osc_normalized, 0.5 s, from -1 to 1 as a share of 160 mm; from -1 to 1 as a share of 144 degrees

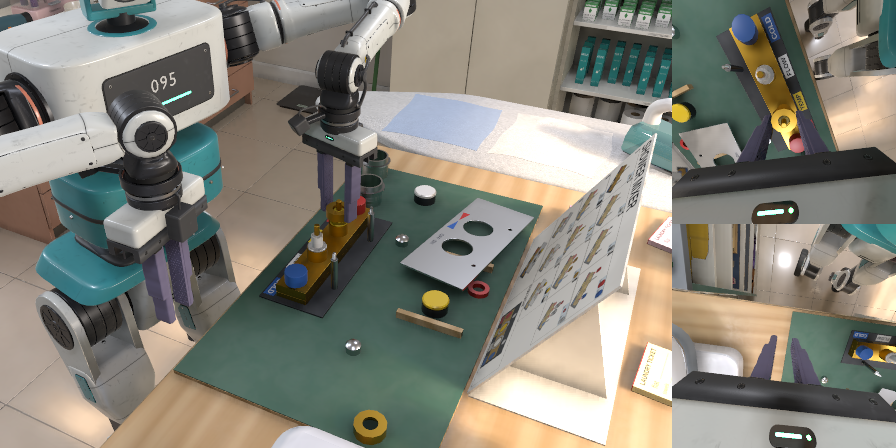R 374 -204 172, 0 0 -100, -20 98 0, 26. L 329 202 90, 0 0 -100, -100 6 0, 45. Base. Camera 944 -594 762, -50 65 -57, 79 62 0

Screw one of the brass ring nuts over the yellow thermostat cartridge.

[0.000, 0.000, 0.000, 0.000, 0.000, 0.000, 0.59, -0.001, -0.002, -0.113, 0.000, 0.000, 0.000, 0.45, 0.000, 0.000, 0.000]
